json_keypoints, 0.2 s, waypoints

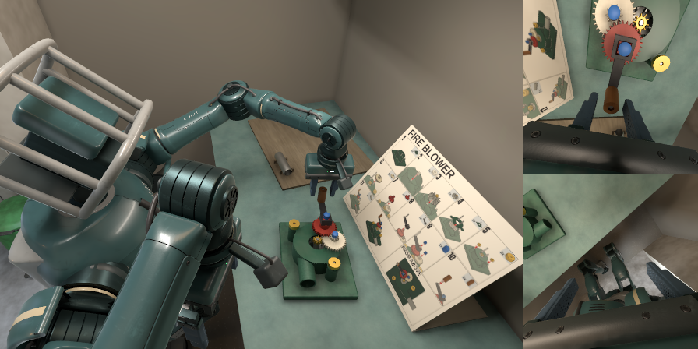R 277 -221 303, -1 0 -100, -35 -94 0, 110. L 538 134 144, 1 13 -99, -99 11 1, 41. Base. Camera 319 -444 733, 7 74 -67, 100 -9 1
{"right": {"points": [278.0, -220.8, 423.2, 300.0, -159.7, 303.1, 254.5, -281.5, 303.2]}, "left": {"points": [537.4, 118.1, 262.4, 508.2, 137.3, 143.7, 568.6, 130.8, 143.3]}, "base": [0.0, 0.0, 0.000]}

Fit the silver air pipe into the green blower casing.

{"right": {"points": [277.9, -220.9, 423.2, 299.9, -159.8, 303.1, 254.4, -281.6, 303.3]}, "left": {"points": [536.7, 119.0, 288.2, 507.7, 138.2, 169.4, 568.1, 131.7, 169.1]}, "base": [0.0, 0.2, 0.000]}
